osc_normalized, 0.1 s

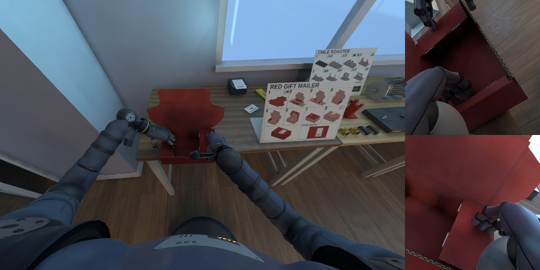R 458 12 879, 21 23 -95, 97 8 23, 86, tips 15 -4 124, 21 97 125, 4 97 125, -12 98 121, -27 97 106. L 471 227 840, 0 3 -100, -15 99 3, 59, tips 15 -10 125, 21 -84 125, 4 -84 125, -13 -85 122, -28 -87 109. Base. Head 5 52. Camera 122 6 1404, 62 5 -79, 9 -100 0

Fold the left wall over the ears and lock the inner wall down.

[0.000, 0.000, 0.000, 0.000, 0.000, 0.000, -0.48, 0.000, 0.000, 0.000, 0.000, 0.000, 0.000, 0.000, 0.000, 0.000, 0.000, 0.000, 0.000, 0.000, 0.000, 0.000, 0.002, -0.001, -0.011, 0.000, 0.000, 0.000, -0.20, 0.000, 0.000, 0.000, 0.000, 0.000, 0.000, 0.000, 0.000, 0.000, 0.000, 0.000, 0.000, 0.000, 0.000, 0.000, 0.000, 0.000, 0.000, 0.000, 0.000]
